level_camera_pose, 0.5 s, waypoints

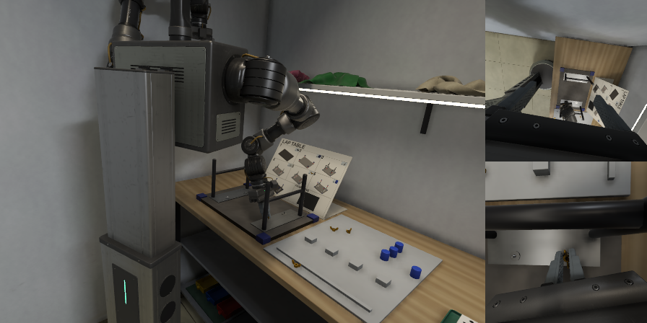R 129 531 1033, 27 94 -21, -63 1 -78, 12. L -201 -71 1339, 0 100 0, 83 0 55, 110. Base. Camera 573, 2 29 96, 100 -6 0
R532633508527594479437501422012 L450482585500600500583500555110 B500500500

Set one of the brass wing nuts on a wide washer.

R532633508522594474422500437036
